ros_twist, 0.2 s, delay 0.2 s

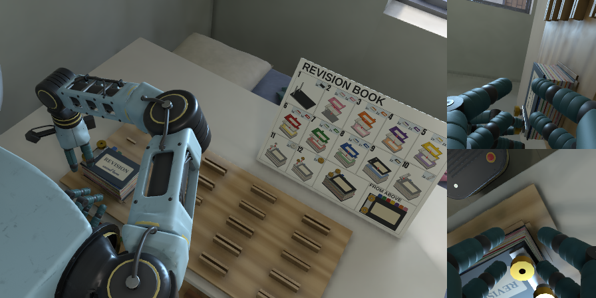R 352 159 89, 1 0 -100, 56 83 0, 29, tips 19 -23 131, 19 22 131, -19 22 131, -19 -23 131. L 266 45 105, 99 -7 -10, -11 -17 -98, 17, tips 19 17 131, 19 -16 131, -19 -16 131, -19 16 131. Base. Camera -67 -373 897, 60 24 -77, 47 -88 9

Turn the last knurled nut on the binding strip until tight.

right_twist: {linear: {x: 0.010, y: -0.036, z: 0.002}, angular: {x: 0.02, y: 0.01, z: 2.08}}
right_gripper: {position: 0.029}
right_thumb: {thumb_x: 0.000, thumb_y: 0.000, thumb_z: 0.000}
right_index: {index_x: 0.000, index_y: 0.000, index_z: 0.000}
right_middle: {middle_x: 0.000, middle_y: 0.000, middle_z: 0.000}
right_ring: {ring_x: 0.000, ring_y: 0.000, ring_z: 0.000}
left_twist: {linear: {x: 0.000, y: 0.000, z: 0.000}, angular: {x: 0.00, y: 0.00, z: 0.00}}
left_gripper: {position: 0.017}
left_thumb: {thumb_x: 0.000, thumb_y: 0.000, thumb_z: 0.000}
left_index: {index_x: 0.000, index_y: 0.000, index_z: 0.000}
left_middle: {middle_x: 0.000, middle_y: 0.000, middle_z: 0.000}
left_ring: {ring_x: 0.000, ring_y: 0.000, ring_z: 0.000}
cmd_vel: {linear: {x: 0.000, y: 0.000}, angular: {z: 0.00}}
